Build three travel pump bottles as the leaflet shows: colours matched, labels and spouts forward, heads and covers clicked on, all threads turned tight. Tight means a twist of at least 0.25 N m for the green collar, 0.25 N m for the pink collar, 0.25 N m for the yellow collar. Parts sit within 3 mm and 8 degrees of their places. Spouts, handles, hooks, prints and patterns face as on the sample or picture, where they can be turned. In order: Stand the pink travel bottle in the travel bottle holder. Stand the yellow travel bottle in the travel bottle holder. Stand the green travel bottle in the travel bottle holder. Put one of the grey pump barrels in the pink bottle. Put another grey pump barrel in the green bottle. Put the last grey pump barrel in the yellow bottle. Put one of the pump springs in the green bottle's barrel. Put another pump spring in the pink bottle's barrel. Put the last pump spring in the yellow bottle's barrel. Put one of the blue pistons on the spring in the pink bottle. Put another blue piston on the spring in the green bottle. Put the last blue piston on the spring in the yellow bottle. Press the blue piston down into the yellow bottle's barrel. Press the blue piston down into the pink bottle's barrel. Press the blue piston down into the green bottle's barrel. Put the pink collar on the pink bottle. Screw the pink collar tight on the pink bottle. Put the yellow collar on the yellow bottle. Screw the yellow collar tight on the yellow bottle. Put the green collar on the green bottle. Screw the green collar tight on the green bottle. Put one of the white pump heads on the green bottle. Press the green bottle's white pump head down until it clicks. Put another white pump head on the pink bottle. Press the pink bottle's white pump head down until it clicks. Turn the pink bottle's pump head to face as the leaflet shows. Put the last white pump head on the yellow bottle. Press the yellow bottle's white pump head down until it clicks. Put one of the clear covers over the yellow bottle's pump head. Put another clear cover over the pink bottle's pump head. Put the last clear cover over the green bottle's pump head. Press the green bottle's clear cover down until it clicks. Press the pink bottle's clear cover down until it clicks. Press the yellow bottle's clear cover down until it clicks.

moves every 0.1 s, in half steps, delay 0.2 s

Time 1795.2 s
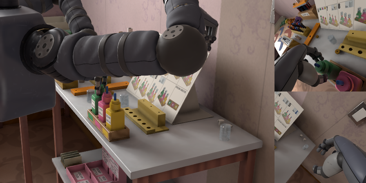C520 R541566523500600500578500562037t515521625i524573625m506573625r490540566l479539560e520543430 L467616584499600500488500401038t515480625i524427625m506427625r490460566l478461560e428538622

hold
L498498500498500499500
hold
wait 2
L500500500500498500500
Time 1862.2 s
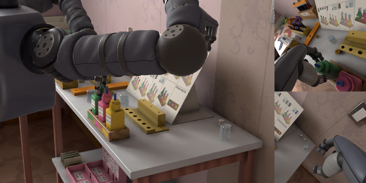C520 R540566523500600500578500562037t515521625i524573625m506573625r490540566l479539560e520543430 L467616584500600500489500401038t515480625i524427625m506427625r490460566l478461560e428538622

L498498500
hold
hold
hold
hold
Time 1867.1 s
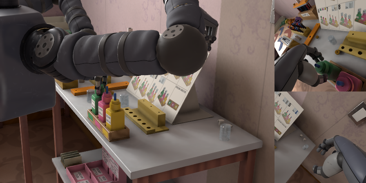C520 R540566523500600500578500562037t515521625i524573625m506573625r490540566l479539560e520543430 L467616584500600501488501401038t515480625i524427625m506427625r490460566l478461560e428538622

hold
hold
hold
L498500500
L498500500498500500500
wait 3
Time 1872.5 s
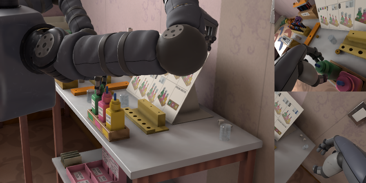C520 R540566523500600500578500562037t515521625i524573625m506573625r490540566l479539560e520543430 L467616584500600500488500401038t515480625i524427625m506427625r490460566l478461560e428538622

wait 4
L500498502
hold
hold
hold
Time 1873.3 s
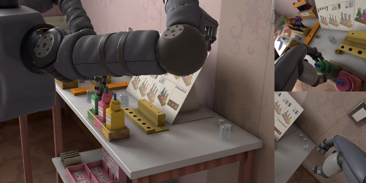C520 R540566523500600500578500562037t515521625i524573625m506573625r490540566l479539560e520543430 L467616584500600500488500401038t515480625i524427625m506427625r490460566l478461560e428538622

hold
hold
L498500500500498502500
hold
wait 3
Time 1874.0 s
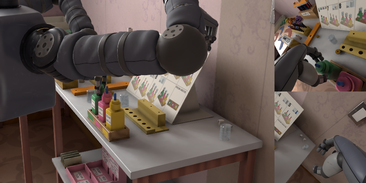C520 R540566523500600500578500562037t515521625i524573625m506573625r490540566l479539560e520543430 L467616584499600500489500401038t515480625i524427625m506427625r490460566l478461560e428538622

L498500499500502500500
L500500498500502498500
L500500500500502498500
hold
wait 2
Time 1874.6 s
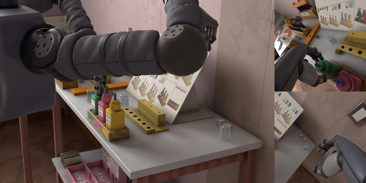C520 R540566523500600500578500562037t515521625i524573625m506573625r490540566l479539560e520543430 L467616584500600500488500401038t515480625i524427625m506427625r490460566l478461560e428538622

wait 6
L500500500500498502500
hold
L502500500
hold
hold
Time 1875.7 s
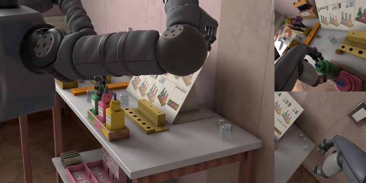C520 R540566523500600500578500562037t515521625i524573625m506573625r490540566l479539560e520543430 L467616584499600500489500401038t515480625i524427625m506427625r490460566l478461560e428538622

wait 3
L498500500
L499500502500500498500
hold
L498500500
hold
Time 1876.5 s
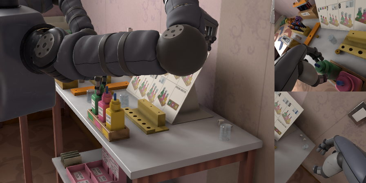C520 R540566523500600500578500562037t515521625i524573625m506573625r490540566l479539560e520543430 L467616584500600500489500401038t515480625i524427625m506427625r490460566l478461560e428538622

hold
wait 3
L501498498
hold
L500500500500502500500
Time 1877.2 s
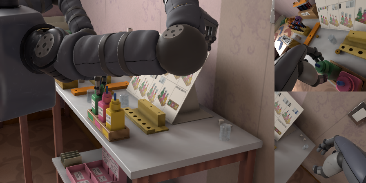C520 R540566523500600500578500562037t515521625i524573625m506573625r490540566l479539560e520543430 L467616584500600500489500401038t515480625i524427625m506427625r490460566l478461560e427538622

hold
hold
hold
hold
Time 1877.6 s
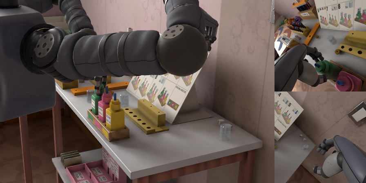C520 R540566523500600500578500562037t515521625i524573625m506573625r490540566l479539560e520543430 L467616584500600500488500401038t515480625i524427625m506427625r490460566l478461560e427538622

hold
L500500500500498502500e503494495
hold
L500500500500500500500
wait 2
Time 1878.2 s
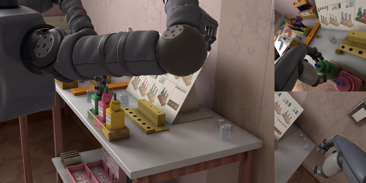C520 R540566523500600500578500562037t515521625i524573625m506573625r490540566l479539560e520543430 L467616584499600500489500401038t515480625i524427625m506427625r490460566l478461560e428537622

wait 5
L498498500
L498498500500500498500
hold
hold
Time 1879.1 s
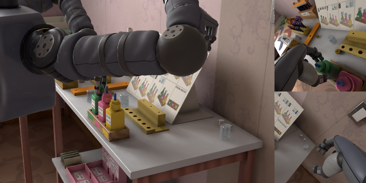C520 R540566523500600500578500562037t515521625i524573625m506573625r490540566l479539560e520543430 L467616584500600500489500401038t515480625i524427625m506427625r490460566l478461560e428537622

hold
hold
hold
hold
L502502500
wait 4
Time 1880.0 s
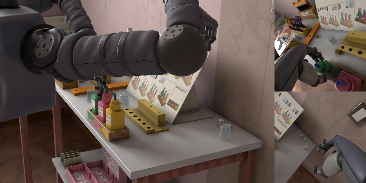C520 R540566523500600500578500562037t515521625i524573625m506573625r490540566l479539560e520543430 L467616584500600500489500401038t515480625i524427625m506427625r490460566l478461560e428537622

hold
hold
L498498499500502502500
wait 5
L500500502500498500500
hold
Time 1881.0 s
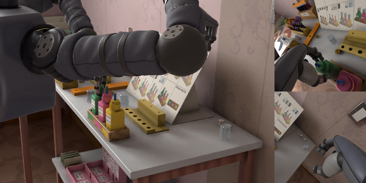C520 R540566523500600500578500562037t515521625i524573625m506573625r490540566l479539560e520543430 L467616584500600500488500401038t515480625i524427625m506427625r490460566l478461560e428537622

hold
L500500500
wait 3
L500500500500500498500
hold
hold
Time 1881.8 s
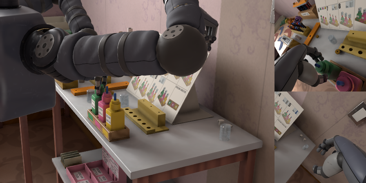C520 R540566523500600500578500562037t515521625i524573625m506573625r490540566l479539560e520543430 L467616584500600500489500401038t515480625i524427625m506427625r490460566l478461560e428537622

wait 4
L500500498502500500500
hold
hold
hold
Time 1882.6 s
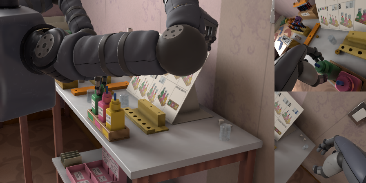C520 R540566523500600500578500562037t515521625i524573625m506573625r490540566l479539560e520543430 L467616584501600500489501401038t515480625i524427625m506427625r490460566l478461560e428537622

hold
hold
hold
L499500502499500502500
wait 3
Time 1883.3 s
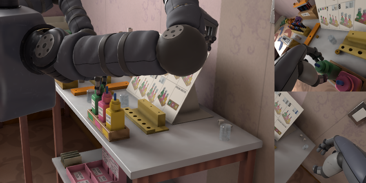C520 R540566523500600500578500562037t515521625i524573625m506573625r490540566l479539560e520543430 L467616584500600500489500401038t515480625i524427625m506427625r490460566l478461560e428537622

hold
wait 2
L500500500500502498500
hold
hold
